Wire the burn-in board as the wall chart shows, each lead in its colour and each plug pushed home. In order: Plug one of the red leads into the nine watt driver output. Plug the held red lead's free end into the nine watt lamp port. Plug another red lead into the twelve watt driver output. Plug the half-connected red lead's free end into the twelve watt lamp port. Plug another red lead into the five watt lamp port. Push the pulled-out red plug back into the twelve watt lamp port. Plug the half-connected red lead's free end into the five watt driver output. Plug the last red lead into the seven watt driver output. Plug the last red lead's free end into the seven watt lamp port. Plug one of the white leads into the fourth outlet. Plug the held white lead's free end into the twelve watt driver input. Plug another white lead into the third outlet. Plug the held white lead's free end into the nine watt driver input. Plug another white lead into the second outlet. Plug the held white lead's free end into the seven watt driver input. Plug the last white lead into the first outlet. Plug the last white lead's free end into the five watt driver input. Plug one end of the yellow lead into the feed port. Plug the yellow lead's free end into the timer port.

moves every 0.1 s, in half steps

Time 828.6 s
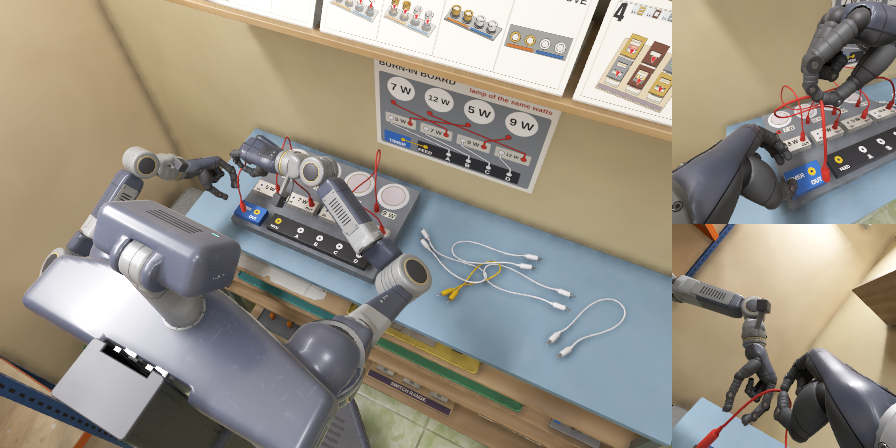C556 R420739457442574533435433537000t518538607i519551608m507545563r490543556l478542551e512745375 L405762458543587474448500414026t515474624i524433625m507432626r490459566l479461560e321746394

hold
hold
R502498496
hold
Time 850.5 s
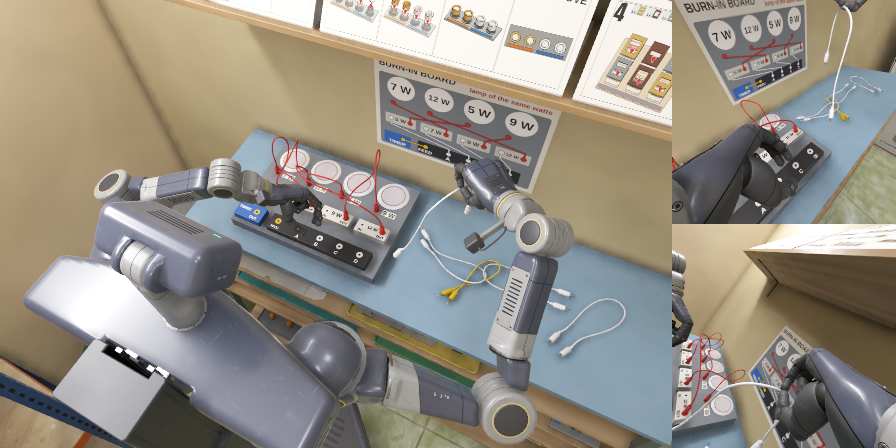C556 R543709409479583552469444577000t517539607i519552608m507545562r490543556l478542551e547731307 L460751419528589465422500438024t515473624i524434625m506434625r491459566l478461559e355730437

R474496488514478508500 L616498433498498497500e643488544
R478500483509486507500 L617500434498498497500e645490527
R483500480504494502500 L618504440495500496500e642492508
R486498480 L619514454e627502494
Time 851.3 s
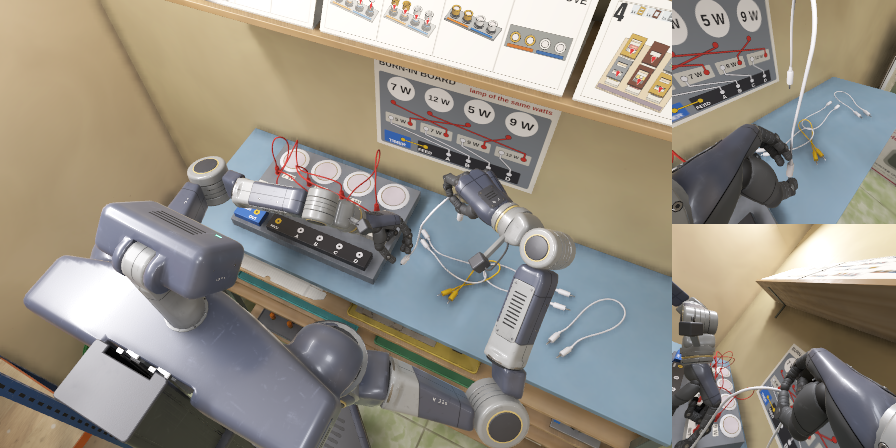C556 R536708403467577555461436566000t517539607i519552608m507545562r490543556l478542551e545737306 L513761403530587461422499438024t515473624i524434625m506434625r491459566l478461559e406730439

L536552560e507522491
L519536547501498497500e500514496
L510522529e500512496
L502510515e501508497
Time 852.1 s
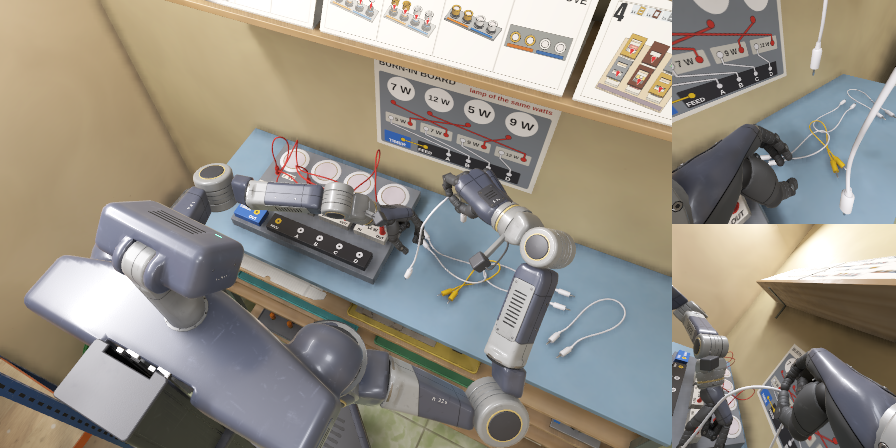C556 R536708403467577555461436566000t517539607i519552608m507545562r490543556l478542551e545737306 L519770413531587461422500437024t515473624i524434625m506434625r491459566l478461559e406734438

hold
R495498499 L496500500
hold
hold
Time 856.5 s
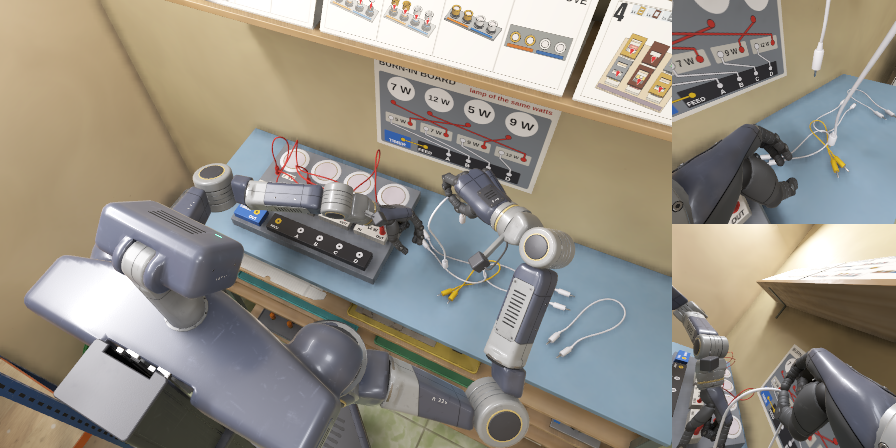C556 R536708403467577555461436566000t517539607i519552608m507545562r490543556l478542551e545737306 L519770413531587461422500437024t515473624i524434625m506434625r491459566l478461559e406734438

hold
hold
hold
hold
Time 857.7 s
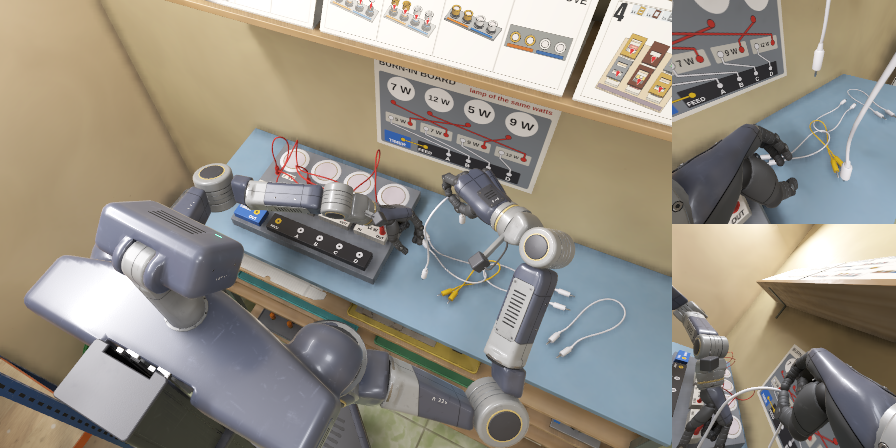C556 R536708403467577555461436566000t517539607i519552608m507545562r490543556l478542551e545737306 L519770413531587461422500437024t515473624i524434625m506434625r491459566l478461559e406734438

hold
hold
hold
hold
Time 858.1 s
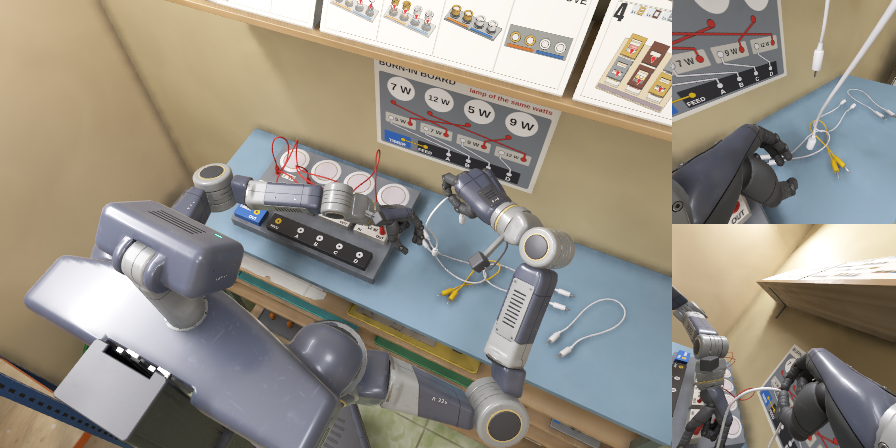C556 R536708403467577555461436566000t517539607i519552608m507545562r490543556l478542551e545737306 L519770413531587461422500437024t515473624i524434625m506434625r491459566l478461559e406734438

hold
hold
hold
hold
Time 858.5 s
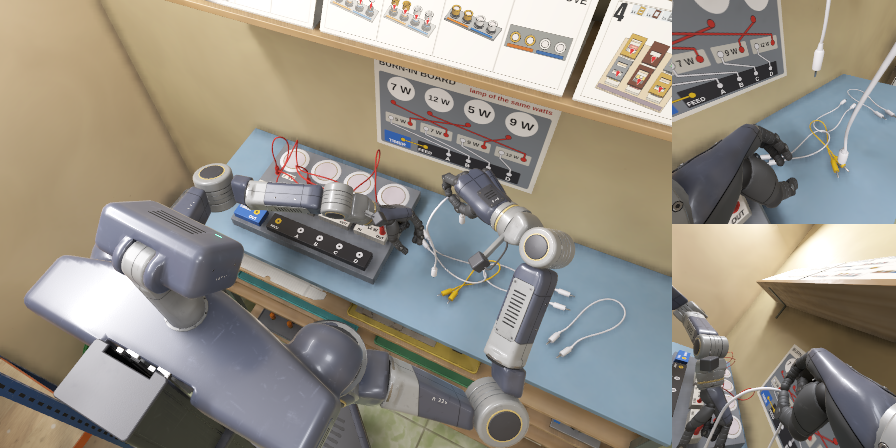C556 R536708403467577555461436566000t517539607i519552608m507545562r490543556l478542551e545737306 L519770413531587461422500437024t515473624i524434625m506434625r491459566l478461559e406734438

hold
hold
hold
hold
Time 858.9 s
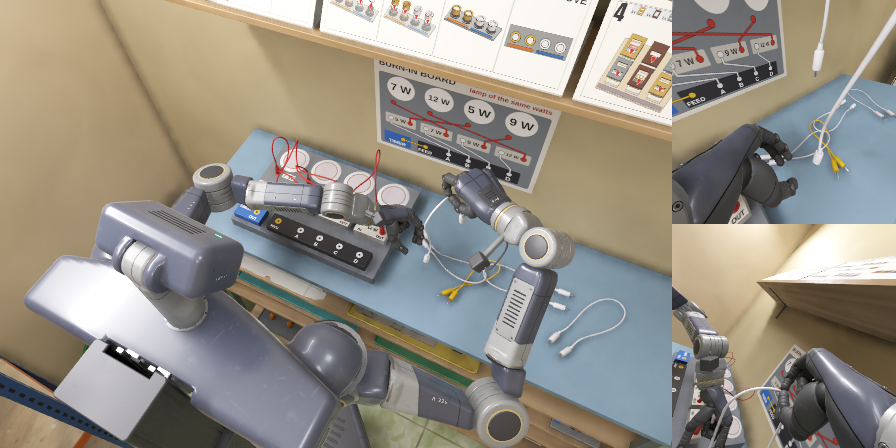C556 R536708403467577555461436566000t517539607i519552608m507545562r490543556l478542551e545737306 L519770413531587461422500437024t515473624i524434625m506434625r491459566l478461559e406734438

hold
hold
hold
hold
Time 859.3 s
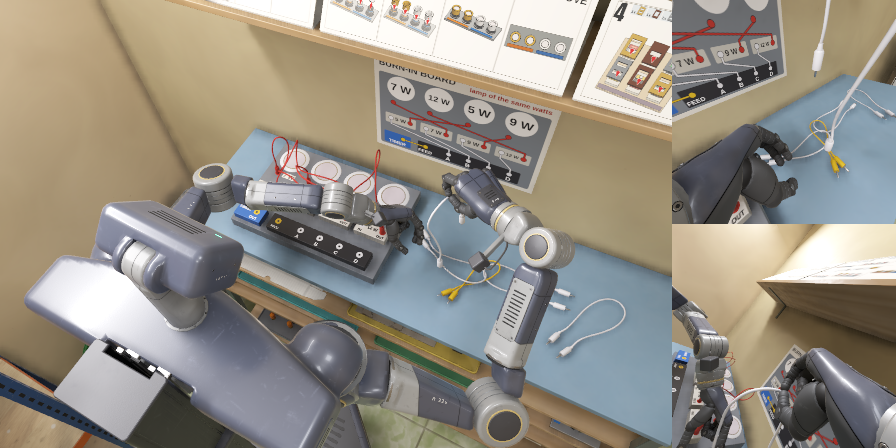C556 R536708403467577555461436566000t517539607i519552608m507545562r490543556l478542551e545737306 L519770413531587461422500437024t515473624i524434625m506434625r491459566l478461559e406734438

hold
hold
hold
hold
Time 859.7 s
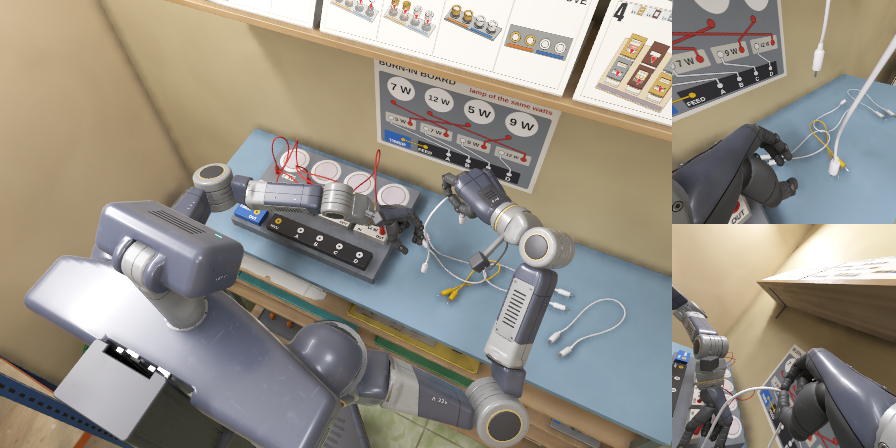C556 R536708403467577555461436566000t517539607i519552608m507545562r490543556l478542551e545737306 L519770413531587461422500437024t515473624i524434625m506434625r491459566l478461559e406734438

hold
hold
hold
hold
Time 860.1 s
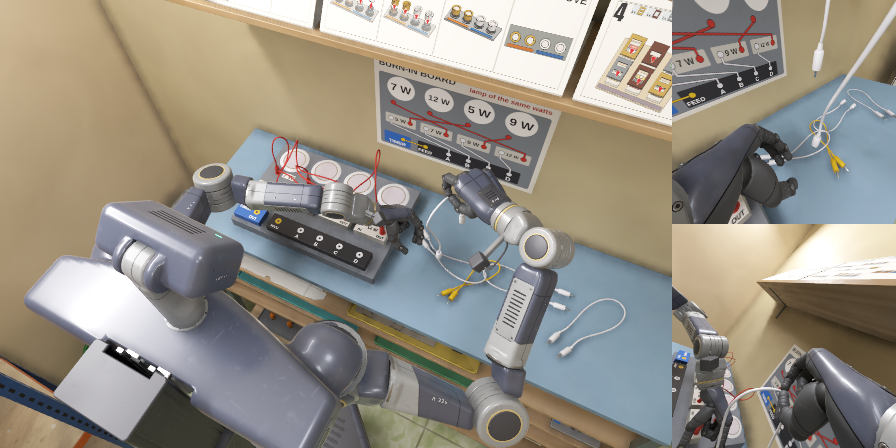C556 R536708403467577555461436566000t517539607i519552608m507545562r490543556l478542551e545737306 L519770413531587461422500437024t515473624i524434625m506434625r491459566l478461559e406734438

hold
hold
hold
hold
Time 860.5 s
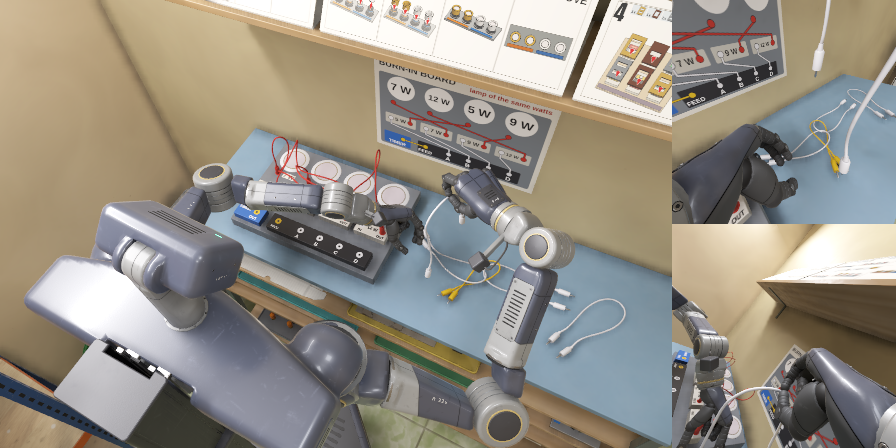C556 R536708403467577555461436566000t517539607i519552608m507545562r490543556l478542551e545737306 L519770413531587461422500437024t515473624i524434625m506434625r491459566l478461559e406734438

hold
hold
hold
hold
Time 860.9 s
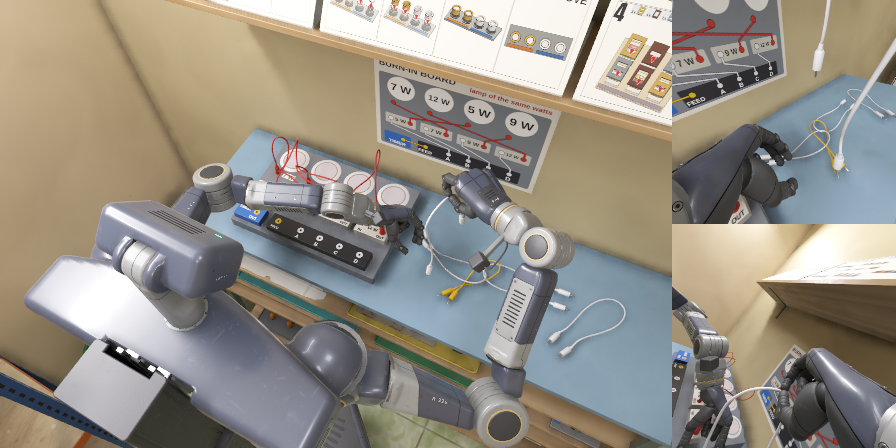C556 R536708403467577555461436566000t517539607i519552608m507545562r490543556l478542551e545737306 L519770413531587461422500437024t515473624i524434625m506434625r491459566l478461559e406734438

hold
hold
hold
hold
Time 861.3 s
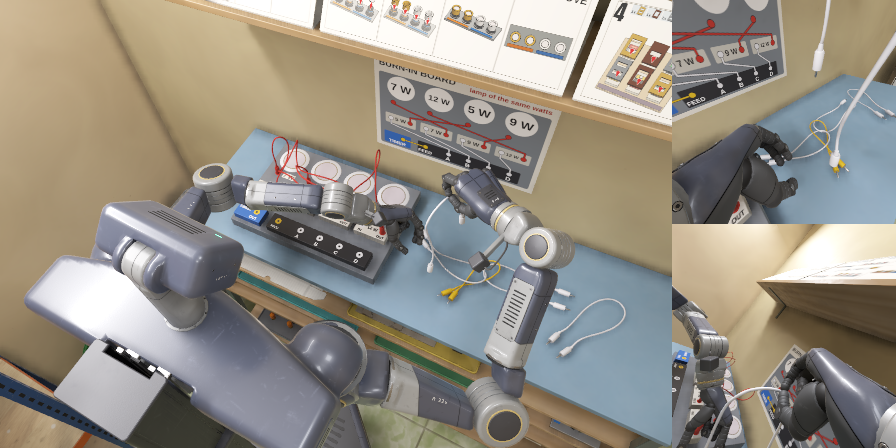C556 R536708403467577555461436566000t517539607i519552608m507545562r490543556l478542551e545737306 L519770413531587461422500437024t515473624i524434625m506434625r491459566l478461559e406734438

hold
hold
hold
hold
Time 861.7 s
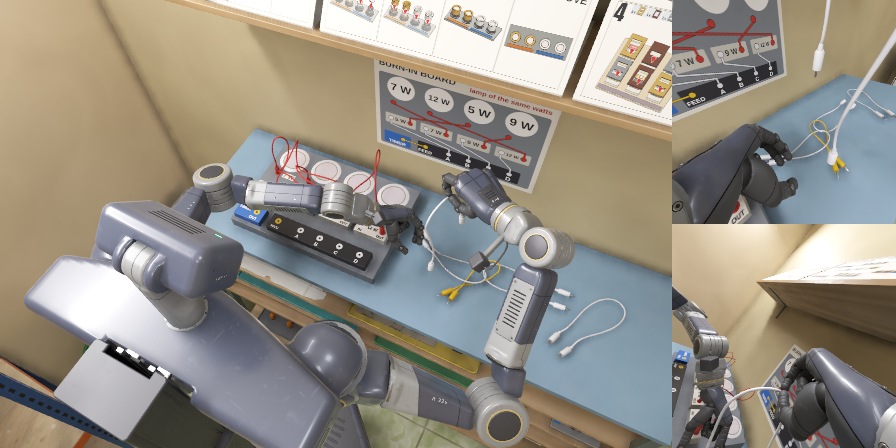C556 R536708403467577555461436566000t517539607i519552608m507545562r490543556l478542551e545737306 L519770413531587461422500437024t515473624i524434625m506434625r491459566l478461559e406734438

hold
hold
hold
hold
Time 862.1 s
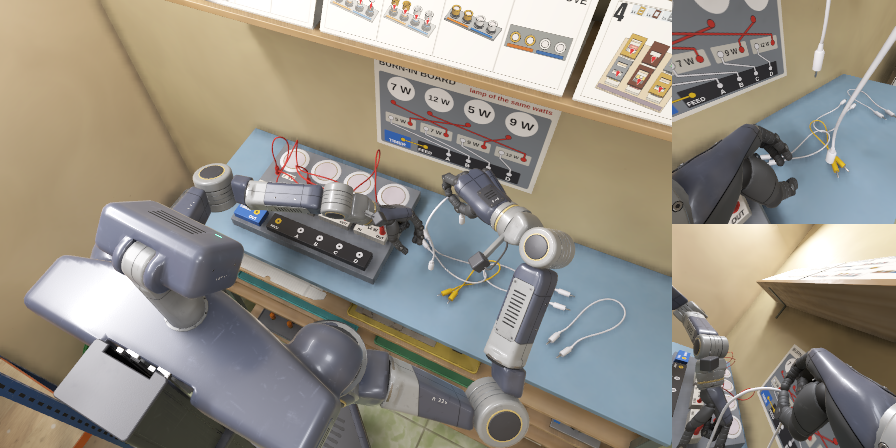C556 R536708403467577555461436566000t517539607i519552608m507545562r490543556l478542551e545737306 L519770413531587461422500437024t515473624i524434625m506434625r491459566l478461559e406734438

hold
hold
hold
L503492489499500503500
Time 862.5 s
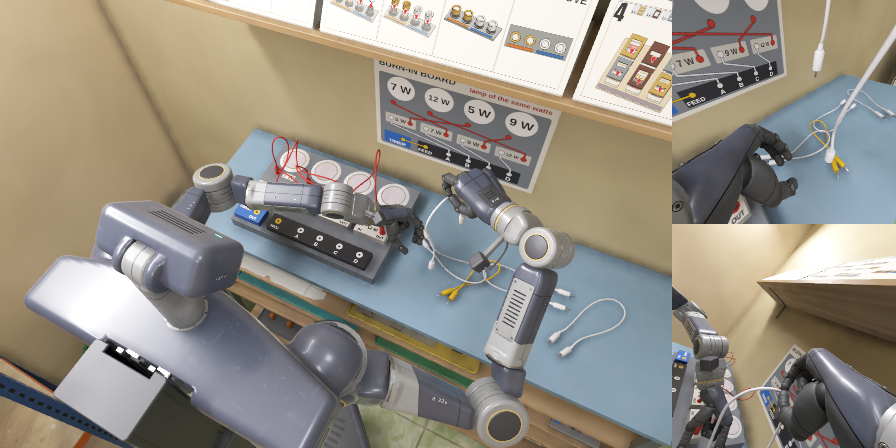C556 R536708403467577555461436566000t517539607i519552608m507545562r490543556l478542551e545737306 L519770413531587461422500437024t515473624i524434625m506434625r491459566l478461559e406734438

L510486478498500504500
L522486466498500504500
L527490460498500504500
L523494465
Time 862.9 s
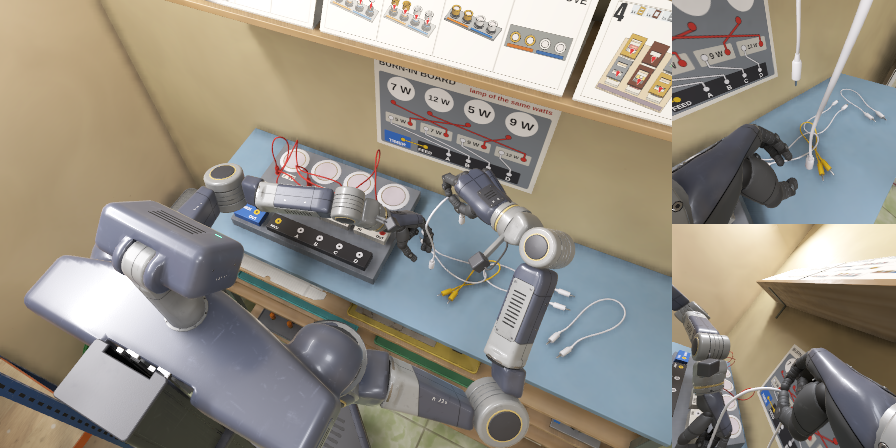C556 R536708403467577555461436566000t517539607i519552608m507545562r490543556l478542551e545737306 L524768405528587460422496437024t515473624i524434625m506434625r491459566l478461559e414732436

L515496475e523492491
L504498488
hold
hold
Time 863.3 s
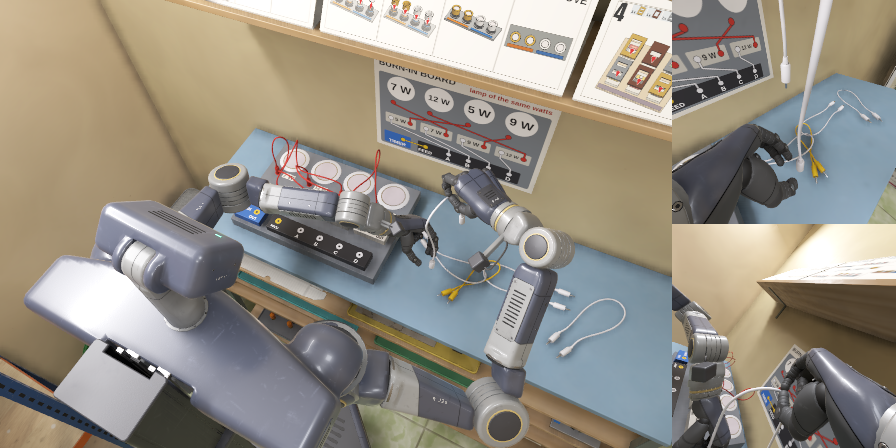C556 R536708403467577555461436566000t517539607i519552608m507545562r490543556l478542551e545737306 L526767403528587460422496437024t515473624i524434625m506434625r491459566l478461559e417731434

hold
L503498498
L508500498503500501500t500495499i500502499m500502499l501500500
L511500491t500498500i500502500m500502500
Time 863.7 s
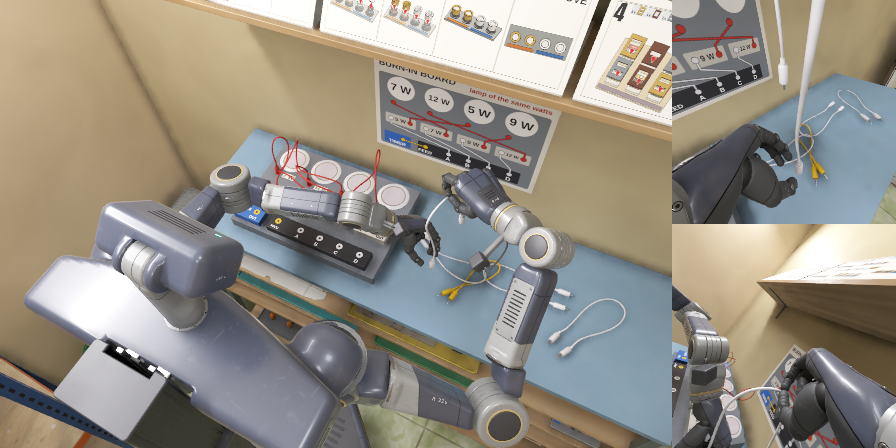C556 R536708403467577555461436566000t517539607i519552608m507545562r490543556l478542551e545737306 L527767403528587460422497437023t515472624i524434625m506434625r491459566l478461559e418731434

L513500483t500496499m500502500
L510498482502500499500t500493498i499503499m500503499r499500497l500500498
L506498487t500499500i499500500m500501500r499500500l500500501
Lt500503501i500499500m500499500l500500501
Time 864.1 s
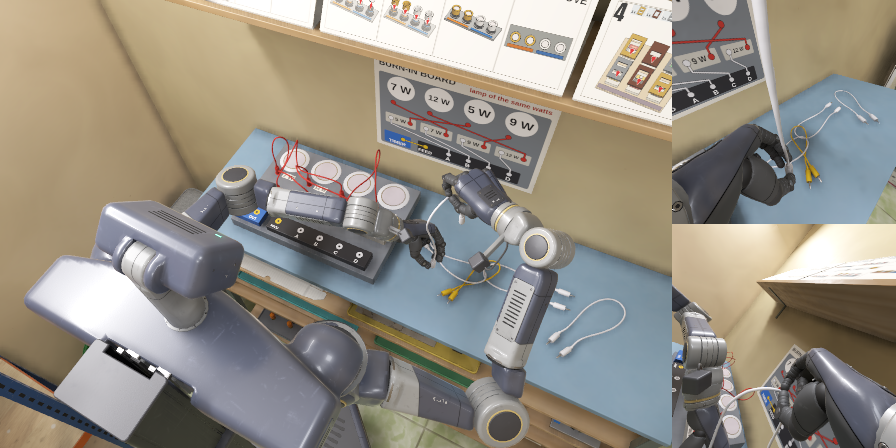C556 R536708403467577555461436566000t517539607i519552608m507545562r490543556l478542551e545737306 L530768400528588461422497437015t515467623i523436625m506437625r490460565l479461559e421730432

Li501499501r500500502
Lt500499501i501502501m500503501
Lt500496500i500504500
Lt500495500i500506500m500505500
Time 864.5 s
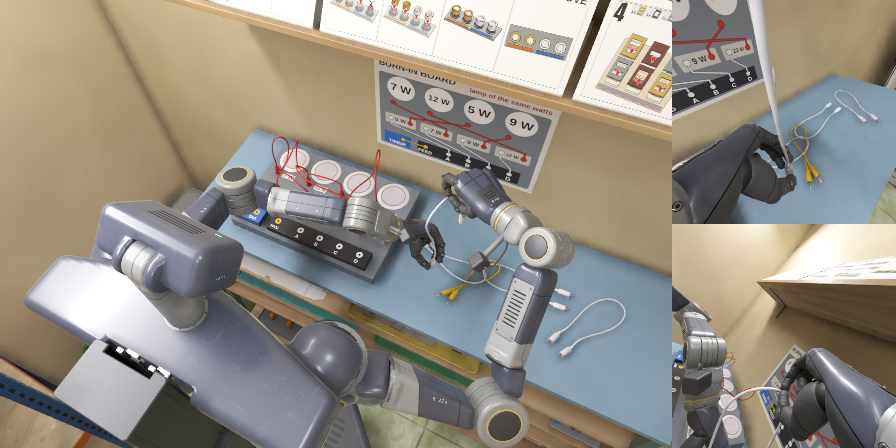C556 R536708403467577555461436566000t517539607i519552608m507545562r490543556l478542551e545737306 L530768400528588461422497437013t515467624i524439625m506439626r490460566l479461560e421730432

Lt500495500i500506500m500506500
Li500505500m500506500
Lt500501500i500502500m500505500
Lt500499499i499502499m500501499
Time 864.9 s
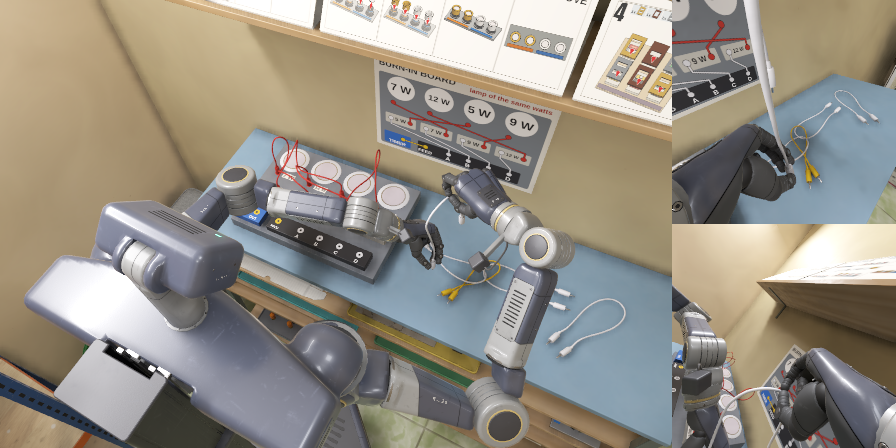C556 R536708403467577555461436566000t517539607i519552608m507545562r490543556l478542551e545737306 L530768400528588461422497437008t515466625i524442626m506445626r490460566l479461560e421730432

Lt500493498i499504499m500502499r500500499l500500499
Lt501487496i499506498m500503498r500500497l500500497
Lt501485495i499507497m500506497l501500497
Lr500500497
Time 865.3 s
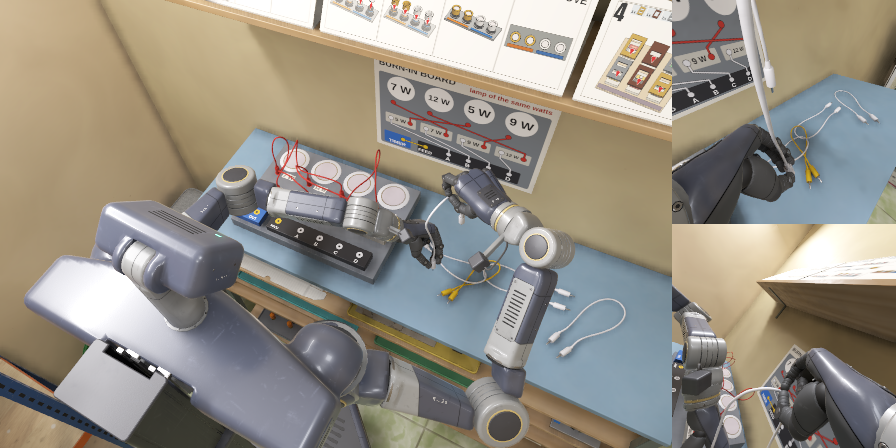C556 R536708403467577555461436566000t517539607i519552608m507545562r490543556l478542551e545737306 L530768400528588461422497437005t515464624i524443626m507444625r490460564l479461557e421730432

Lt501487496i498508497m499506497r500500497l501499498
Ll501500498
Lr500500497l500500498
Lt502488496l500500498
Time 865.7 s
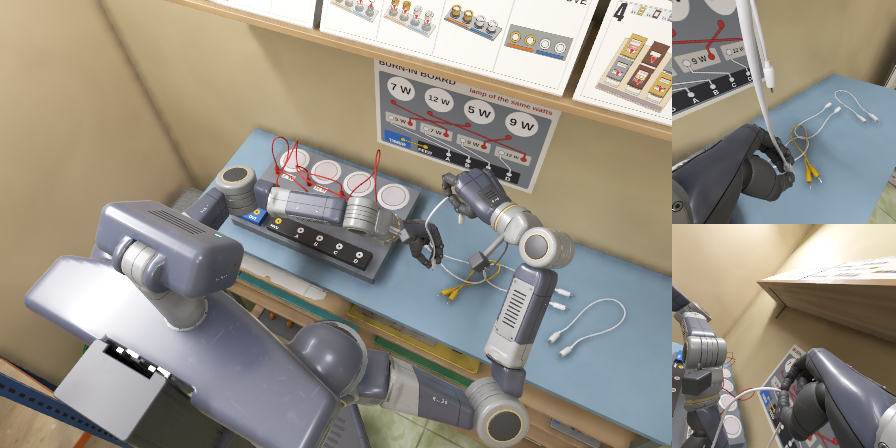C556 R536708403467577555461436566000t517539607i519552608m507545562r490543556l478542551e545737306 L530768400528588461422497437005t515463624i524443626m506444625r490460560l479460554e421730432

R495500499 L496498498r500499497l500500498
R490508495 L484498496
R480520491498502504500 L462496495504500500500r500499498l500499498
R464538482493502511500 L431496495508500502500e454498525
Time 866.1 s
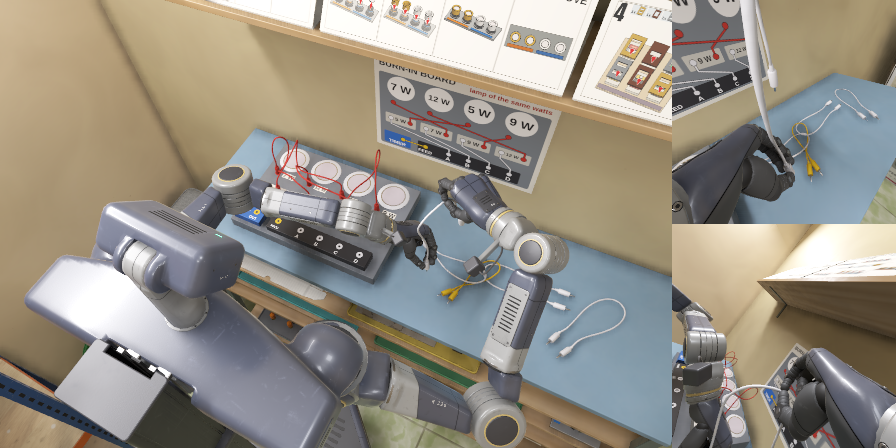C556 R533712402465577554463436567000t517539607i519552608m507545562r490543556l478542551e543739305 L524767399528589463422499437005t515463624i524443626m506445625r490459558l479460552e419731433

R450558474490502518500 L405494494510500501500e440492532
R435576469482504527500 L391492512514500501500r500499499l500499499
R424582471473506537500e447562459 L387494533515500502500
R424572483469506545500e454546467 L398498552515500502500
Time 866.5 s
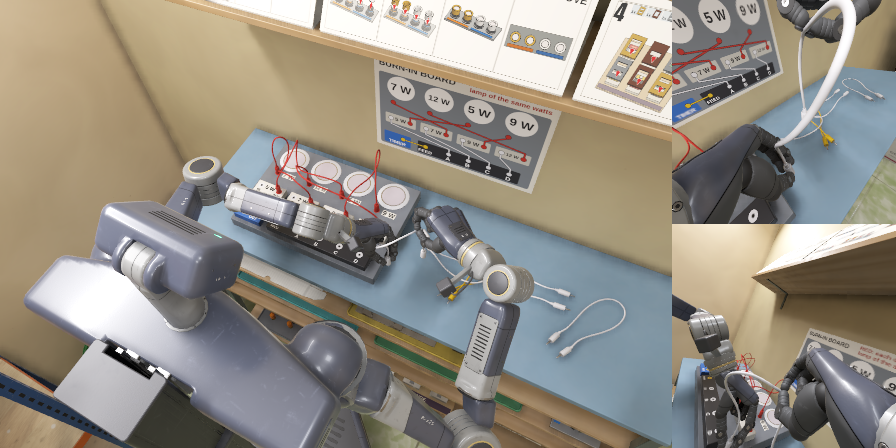C556 R518729395449574544481441578000t517539607i519552608m507545562r490543556l478542551e534753297 L501766404528592473423505437005t515463624i524443626m506445625r490458556l478459551e401730441

R431556495463506548500 L411504561514502503500r499499499
R448536503459508548500 L430512554512502504500e419496509
R462518511456510547500 L451522539509500504500e441502503
R477508512455514546500 L473524521505500501500e467506499
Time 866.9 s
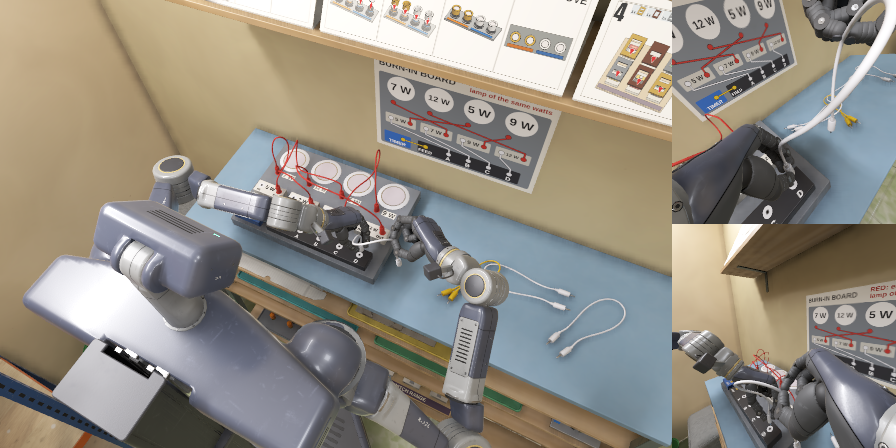C556 R506736396425561527506466594000t517539607i519552608m507545562r490543556l478542551e530756294 L488770415526595481422509438005t515463624i524443626m506445625r490457556l478458551e383730443

R486504508457518545500 L487522506
R492502502457520545500e513472487 L496514500
R497502499454524544500
R501502497454526544500
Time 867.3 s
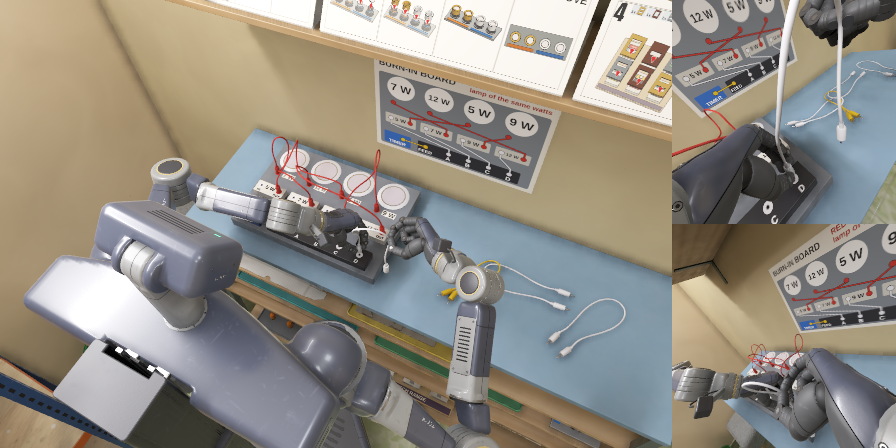C556 R505736397412540523528505596000t517539607i519552608m507545562r490543556l478542551e533750291 L487773415526595481422509438005t515463624i524443626m506445625r490457556l478458551e381732442

R501502497454526544500
R499502498454526544500e514462480
R499504498454526544500
R498502497454526544500
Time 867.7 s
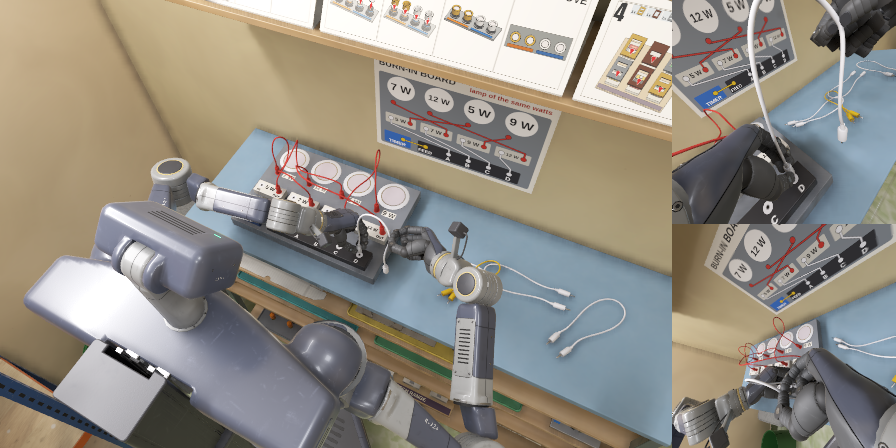C556 R505736397407518531536549579000t517539607i519552608m507545562r490543556l478542551e535742286 L487773415526595481422509438005t515463624i524443626m506445625r490457556l478458551e381732442

R498502497454526544500e512456486
R497502495454526544500
R495502496454526544500
R495502496456526543500
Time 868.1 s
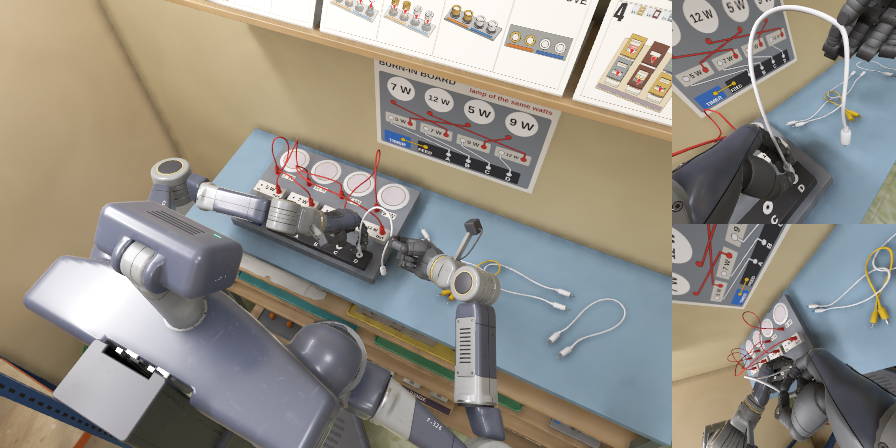C556 R505736397412500547526583549000t517539607i519552608m507545562r490543556l478542551e537733283 L487773415526595481422509438005t515463624i524443626m506445625r490457556l478458551e381732442

R495502496457524540500e511456496
R495500496462520534500
R496500498472516526500
R496500498483510518500
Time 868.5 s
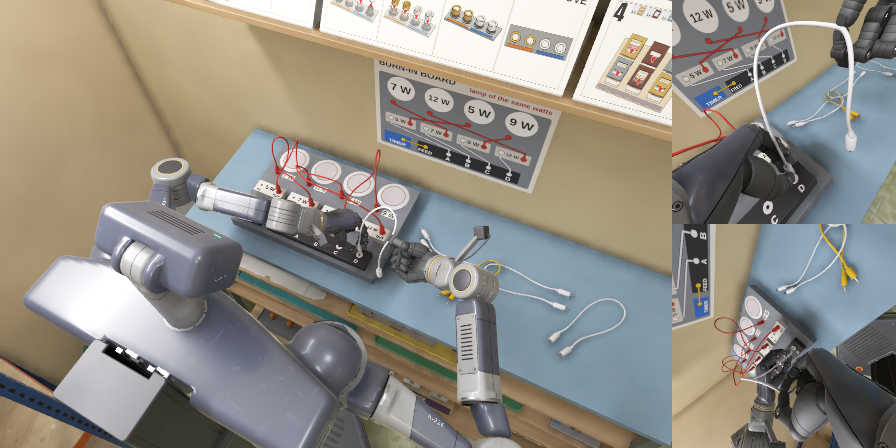C556 R505736397421494560510597523000t517539607i519552608m507545562r490543556l478542551e539726282 L487773415526595481422509438005t515463624i524443626m506445625r490457556l478458551e381732442

R496498498490506511500
R499498498494504506500
hold
hold
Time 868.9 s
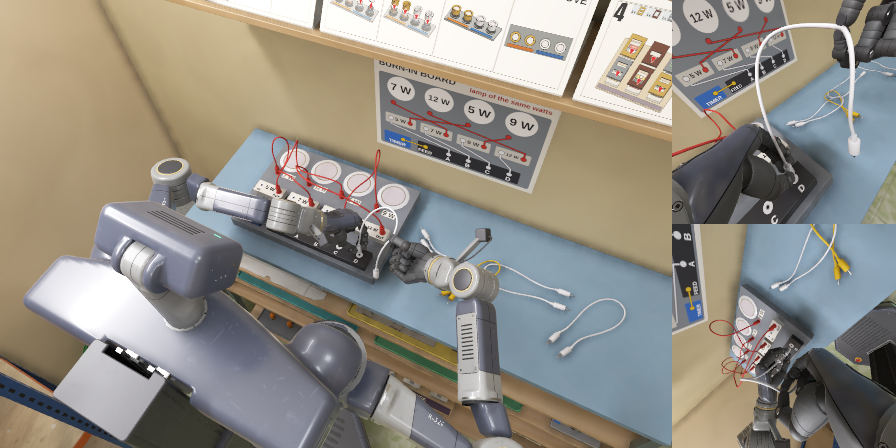C556 R505736397422493563506598519000t517539607i519552608m507545562r490543556l478542551e539724282 L487773415526595481422509438005t515463624i524443626m506445625r490457556l478458551e381732442

hold
hold
hold
hold
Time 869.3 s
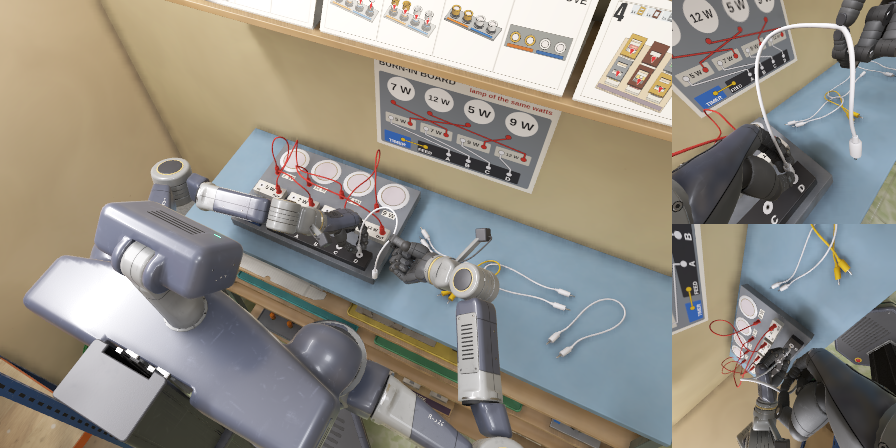C556 R505736397422493563506598519000t517539607i519552608m507545562r490543556l478542551e539725282 L487773415526595481422509438005t515463624i524443626m506445625r490457556l478458551e381732442

hold
hold
L497500499
L496504500
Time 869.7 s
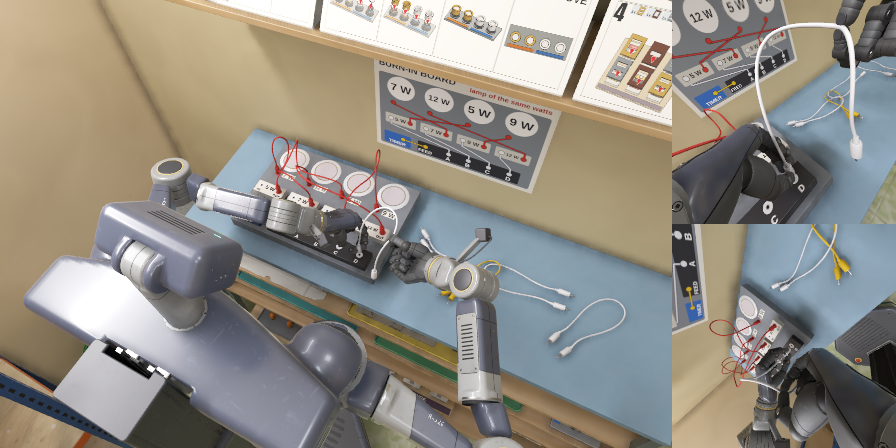C556 R505736397422493562506598519000t517539607i519552608m507545562r490543556l478542551e539725282 L487773415526595481422509438005t515463624i524443626m506445625r490457556l478458551e381732442

L494508501
L496510500
L497510499
L497510499
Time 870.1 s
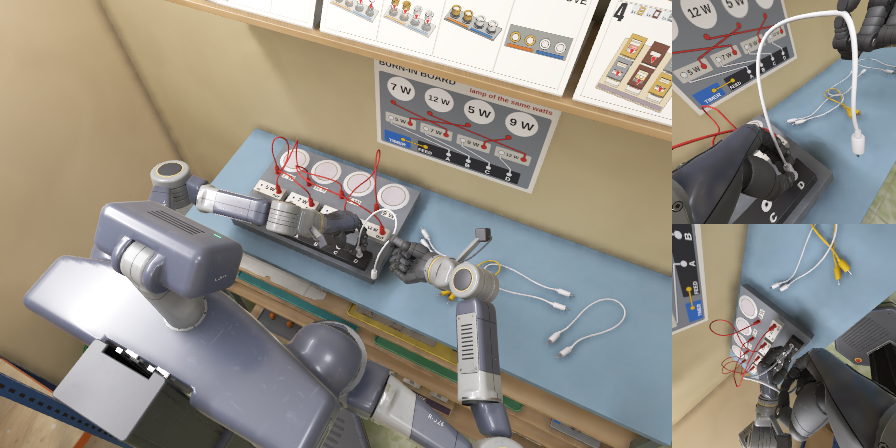C556 R505736397422493562506598519000t517539607i519552608m507545562r490543556l478542551e539725282 L487775416526595481422509438005t515463624i524443626m506445625r490457556l478458551e380733442

L497510499
hold
L497504499
hold
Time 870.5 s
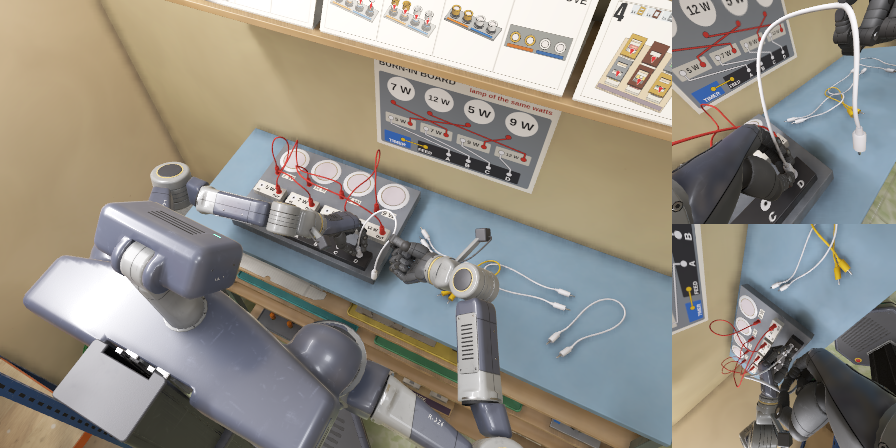C556 R505736397422493562506598519000t517539607i519552608m507545562r490543556l478542551e539725282 L486776416526595481422509438004t515463624i524443626m506445625r490457556l478458551e380734442

hold
L498506497t503486495i498510496m500506497
L498510497t503481493i497513495m500508496
L496512498m500509496
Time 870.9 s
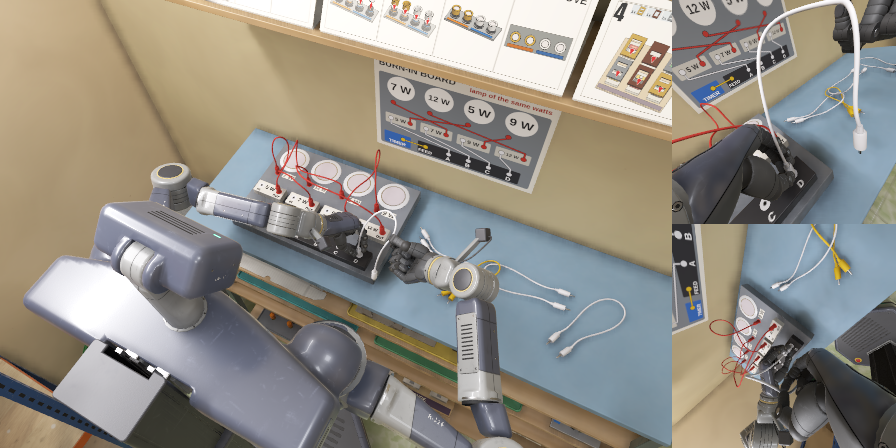C556 R505736397422493562506598519000t517539607i519552608m507545562r490543556l478542551e539725282 L487777416526595481422509438004t516463624i524443625m506445625r490457556l478458551e380735441

L496514498
L497514495t502481493
L497516495498500501500i497514495
L497516495
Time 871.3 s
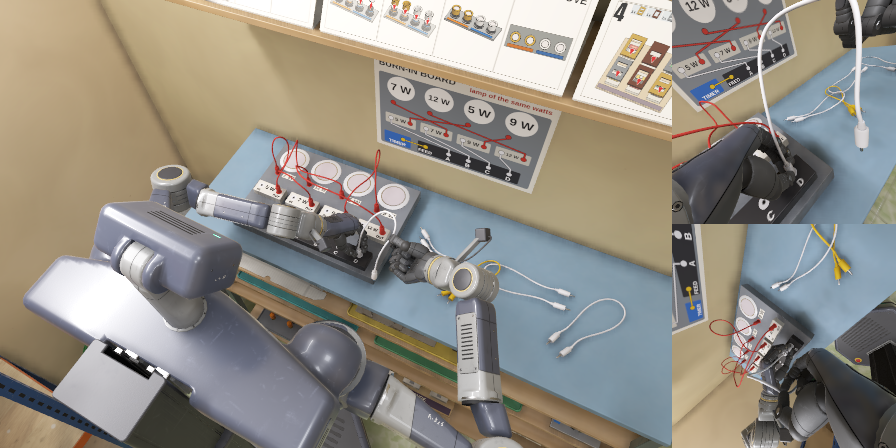C556 R505736397422493562506598519000t517539607i519552608m507545562r490543556l478542551e539725282 L486778416527595481422510438003t516462624i524442626m507446625r490457556l478458551e379736441

L497516495
L497516495
L497518495
L497516495
L497512495t501480492i497512495
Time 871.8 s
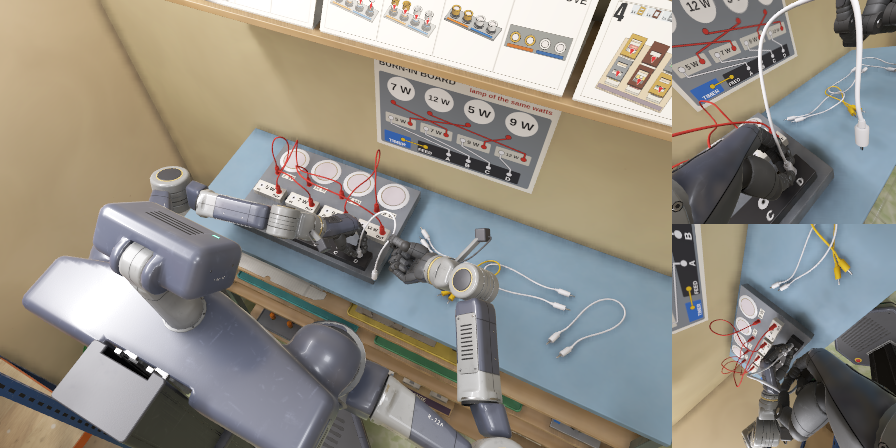C556 R505736397422493562506598519000t517539607i519552608m507545562r490543556l478542551e539725282 L486779416527594481422510438003t516462624i525442626m507445625r490457556l478458551e379737441

L499504494e504494502
L499498494e505490504
hold
hold
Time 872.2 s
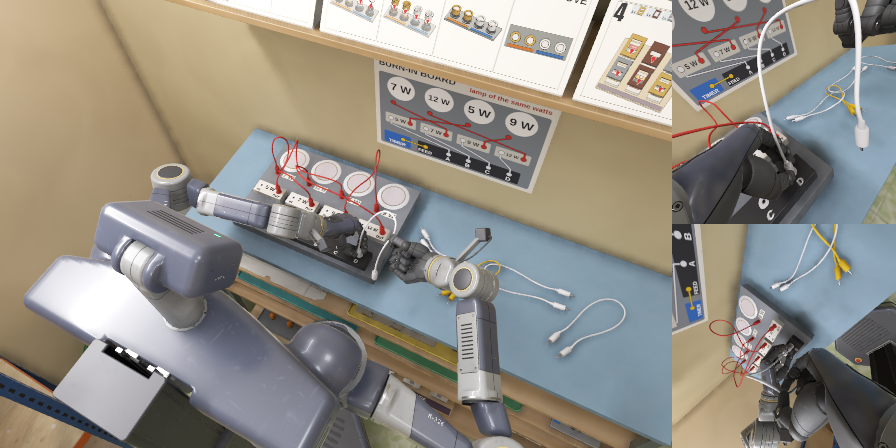C556 R505736397422493562506598519000t517539607i519552608m507545562r490543556l478542551e539725282 L486778416526595481422509438003t516462624i525442626m507445625r490457556l478458551e380735441

hold
hold
L500498496t501486495i497510497m499508496
L498496497t500495499i499503499m500503499
L497496499t500501500i500499500m500499500
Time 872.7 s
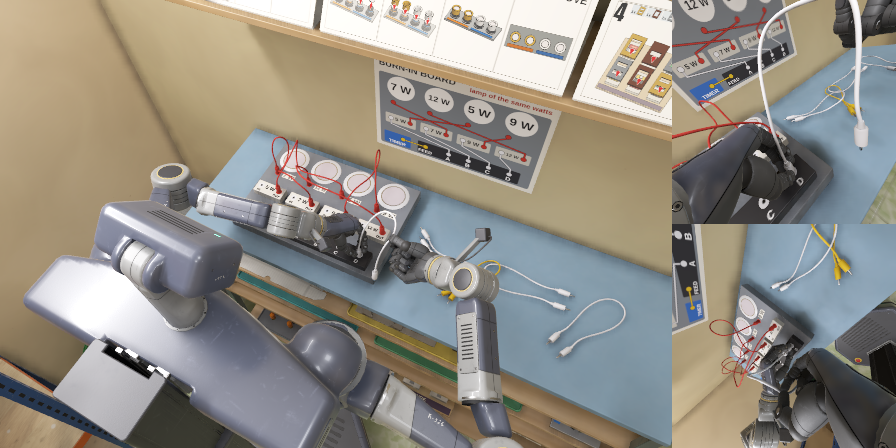C556 R505736397422493562506598519000t517539607i519552608m507545562r490543556l478542551e539724282 L486778416526595481422509438004t516462624i525441626m506445625r490457556l478458551e380735441

L493494504t500502500i500498500m500498500
L482482520t500503500i500497500m500496500
L470468532t500504500i500497499m500495500
R496498500 L468460517t500509500i499493499m500490500r500500503l500501504
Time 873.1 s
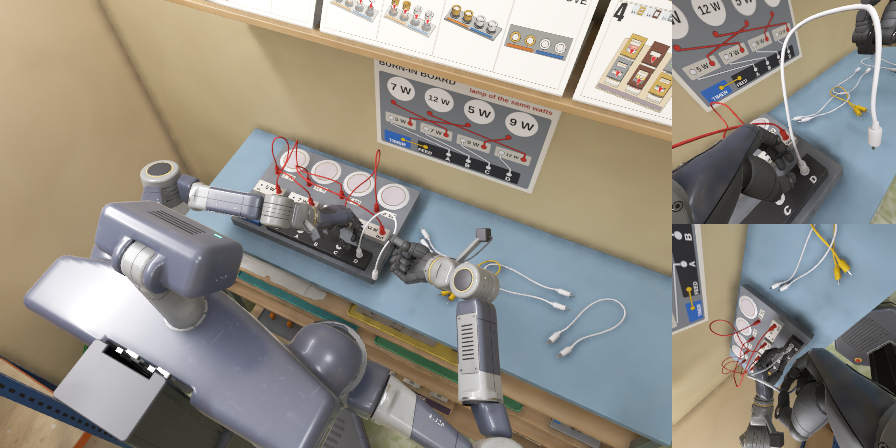C556 R505736397422493562506598519000t517539607i519552608m507545562r490543556l478542551e539724282 L482773420526595481422509438012t516466624i525437626m506440625r490457556l478458551e375732442

R492498502 L471460494t499508500i499495499r500501504l500501503e477474505
R485496507 L462472464497494499500i499497500m500494500r500502507l501502506e481490500
R477494512 L450484448495486496500r500501504l501501503e479510492
R463490520 L443482460491474493500r500499503l500500503e471526487
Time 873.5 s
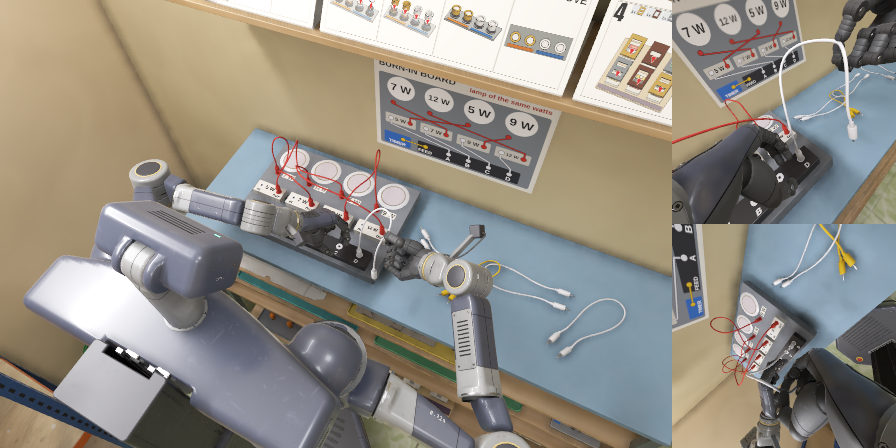C556 R502735399422493563506598519000t517539607i519552608m507545562r490543556l478542551e540724283 L473768413530594481428509432025t515473624i524432626m506433625r490459563l478460557e369731441

R450488530 L441476484486462492500r500500502l500500502e467528485
R439484539 L447474504482456490500r500500502e468526482
R431484544 L452472517482454490500e474520483
R433484543 L462476518484462493500r500501501l501500501
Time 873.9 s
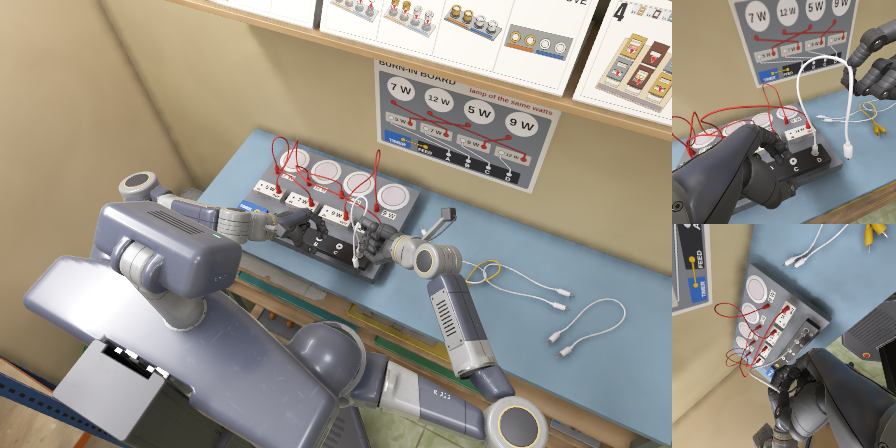C556 R488732408422493562506598519000t517539607i519552608m507545562r490543556l478542551e546717294 L462761414543588481454503411026t515473624i524432626m506433625r490459565l478461559e362736438

R438484540e522452571 L473484514488472496500
R447486532 L485492507493484497500r500501501
R458488523 L494496501
R472492515 L497498499500498500500
